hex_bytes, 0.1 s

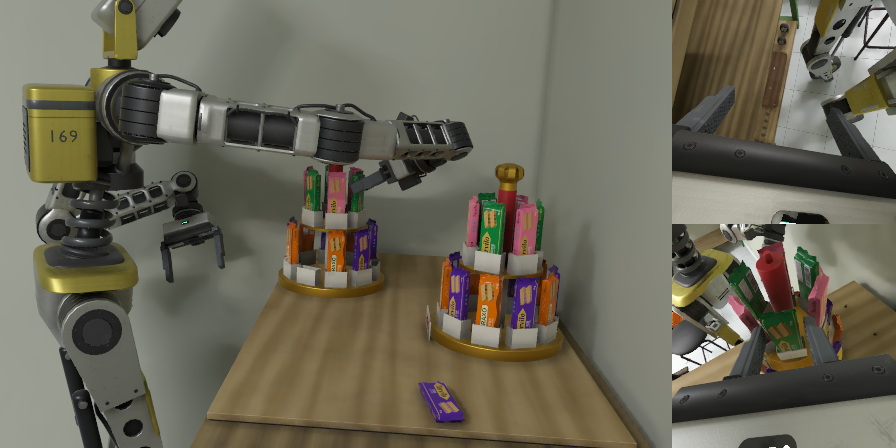R 64 218 1430, -78 50 37, 42 0 91, 46. L -293 434 1523, 23 78 -58, -94 32 6, 110. Base. Camera 1292, 1 20 98, 100 -4 0

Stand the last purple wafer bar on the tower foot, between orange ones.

8827BD7997AC80285395C800800800800800800000800800800
